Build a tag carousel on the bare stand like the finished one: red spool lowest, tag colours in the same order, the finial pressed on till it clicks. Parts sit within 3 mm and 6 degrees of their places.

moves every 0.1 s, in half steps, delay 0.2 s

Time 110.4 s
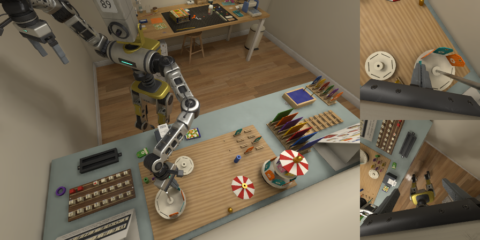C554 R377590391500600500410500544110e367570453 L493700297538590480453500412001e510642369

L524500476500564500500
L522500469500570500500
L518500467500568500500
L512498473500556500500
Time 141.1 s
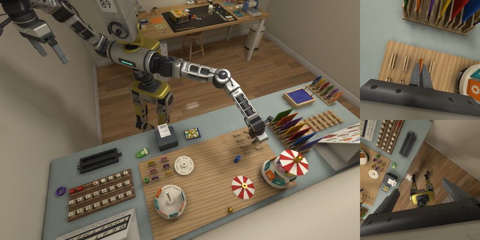C554 R377590391500600500410500544110e367570453 L613713368540590514534500406004e552641416

hold
hold
L501506501500500500510
L501506501500500500506
hold
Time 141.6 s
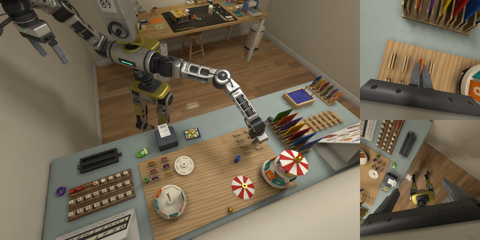C554 R377590391500600500410500544110e367570453 L613714368540590514534500406004e552641416

hold
L499494499e500504506
L500486500e502506513
L501478501
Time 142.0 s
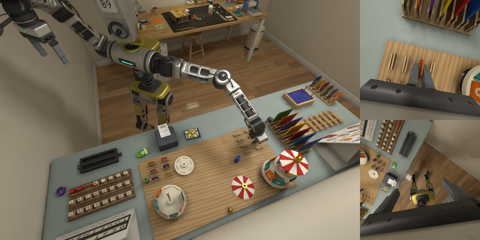C554 R377590391500600500410500544110e367570453 L613714368540590514534500406010e552641416

L500468503
L500466500
L500476500
L501488501
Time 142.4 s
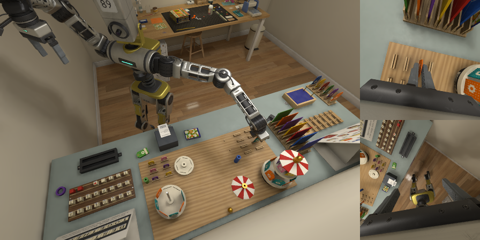C554 R377590391500600500410500544110e367570453 L613708368540590514534500406010e553641419

hold
hold
L500500500500500500491
hold
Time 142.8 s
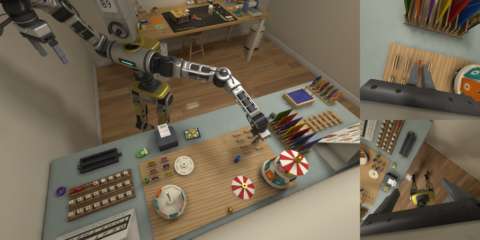C554 R377590391500600500410500544110e367570453 L613706369540590514534500406010e553641420

hold
hold
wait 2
L500484500
L500462500
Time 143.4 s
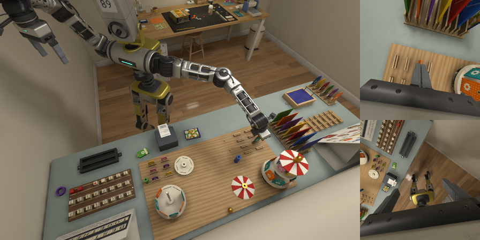C554 R377590391500600500410500544110e367570453 L613706369540590514534500406001e553641420

L500434500500502500500
L496416499
L480418489501506499500
L459432477500512497500e503498514
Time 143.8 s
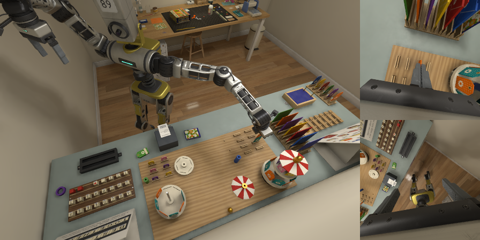C554 R377590391500600500410500544110e367570453 L613698368540591514533500406001e553639421

L429460459500518497500
L406486445501520499500
L393498438503520497500
L389502436500518497500
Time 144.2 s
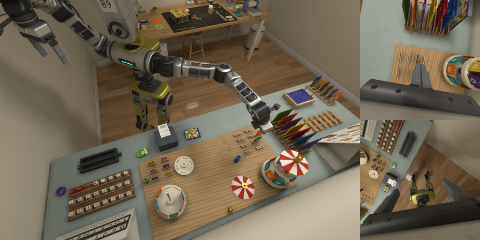C554 R377590391500600500410500544110e367570453 L602683362543590509523499403001e554638424

L389504436500518497500
L390506438501520499500e487500456
L390510438501520499500e482504449
L390512438500520500500
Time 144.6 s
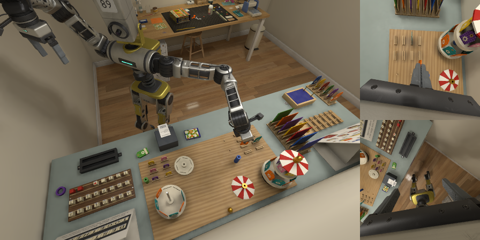C554 R377590391500600500410500544110e367570453 L581683350546589504511499401001e553637419

L392512436500520500500
L392514436500520497500
L392514436500520497500
L392512439499520499500
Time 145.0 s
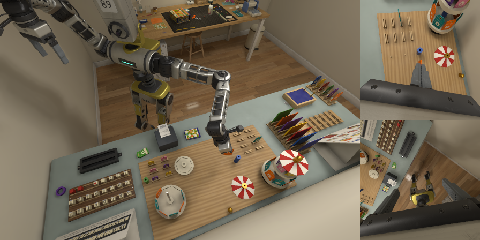C554 R377590391500600500410500544110e367570453 L557686336547588497495500400001e549637407

L392512439499520499500
L392514436499520499500
L392514436500518497500e437498427
L393512438500518497500e430498435
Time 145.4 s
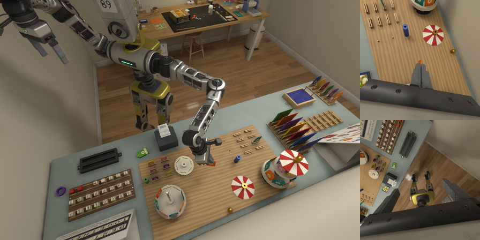C554 R378590391500600500410500544110e367570453 L530689320548587489478500402001e536636388

L390510438499520499500e424500437
L393514441499520499500e419504443
L403516445499518499500
L422518454499516499500
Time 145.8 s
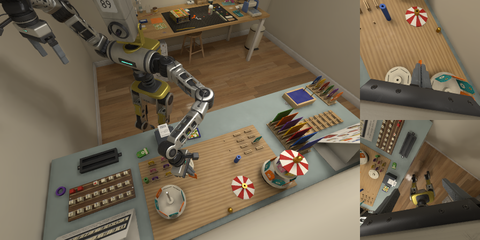C554 R377590391500600500410500544110e367570453 L509692308548586483466500406001e523636376

L452516472
L480512489
L496506496500502500500
hold
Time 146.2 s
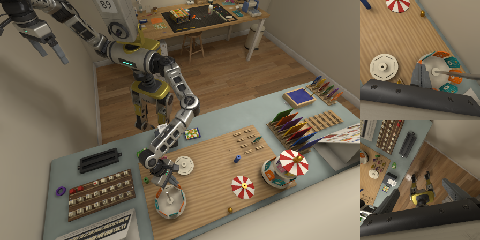C554 R377590391500600500410500544110e367571453 L492695298547585478457500410001e509638368

L500500500
hold
hold
L501504501499500501500
L501508504
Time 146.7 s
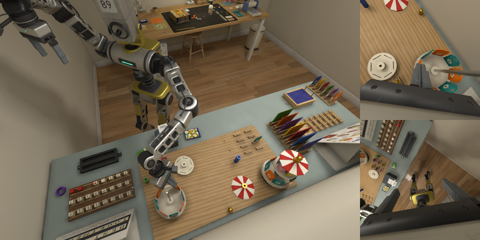C554 R377590391500600500410500544110e367571453 L491696298547585477456500410001e508638368

L500508503
L499504499
L497502497
L497502497
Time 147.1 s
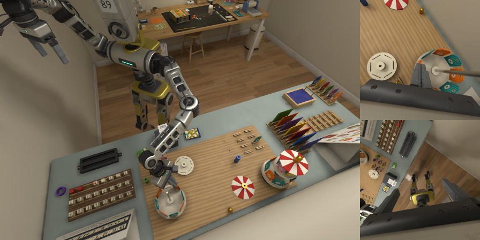C554 R377590391500600500410500544110e367571453 L491697298546586477456499410001e509639368

L497502500501500501500
L497502503501500504500
L503504500506500511500
L507506496507500515500
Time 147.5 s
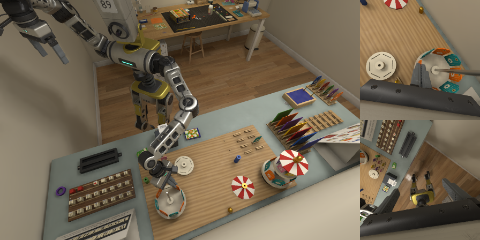C554 R377590391500600500410500544110e367571453 L491698298546586477456500410001e508639368

L507506496506500511500
L504506499
hold
hold
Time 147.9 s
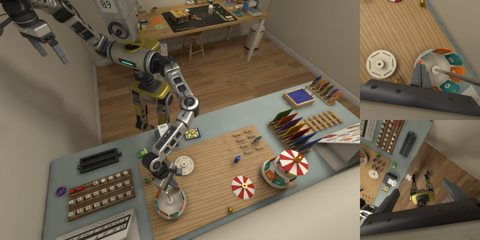C554 R378590391500600500410500544110e367571453 L492699298538590481456500410001e509639369

hold
hold
L500502500
L500506500
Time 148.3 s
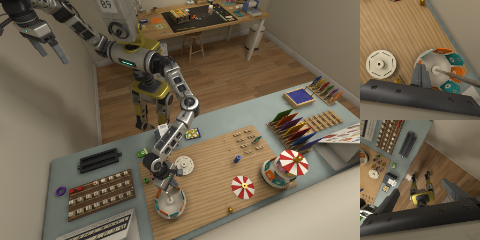C554 R377590391500600500410500544110e367571453 L492699298538590481456499410001e509640369

L504508499500502500500
L508506494500514500500
L514502491500528500500
L521500484500548500500
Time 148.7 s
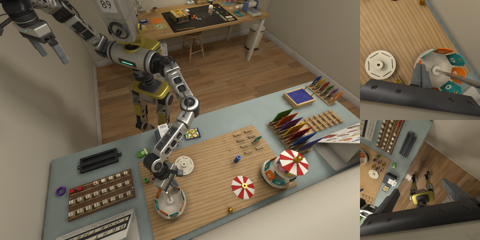C554 R377590391500600500410500544110e367571453 L492700297538590480454500411001e509640369

L525500474500566500500
L524500470500572500500
L519500469500570500500
L514500474499556499500
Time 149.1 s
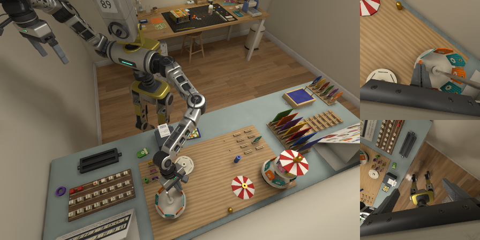C554 R378590391500600500410500544110e367571453 L498700292525590465419500442001e519640374

L510500481499538499500
L504500490500520500500
hold
hold
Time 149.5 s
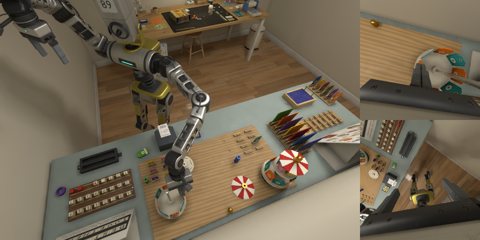C554 R377590391500600500410500544110e367571453 L500700288514590459405500468001e522640375

hold
L500500500500500500519
hold
hold
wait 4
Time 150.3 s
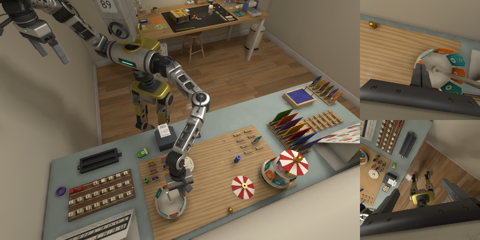C554 R377590391500600500410500544110e367571453 L500700288513590459405500469006e522640376

hold
L500492500
L500482500
L506468506500494500500
L520454514500488500500
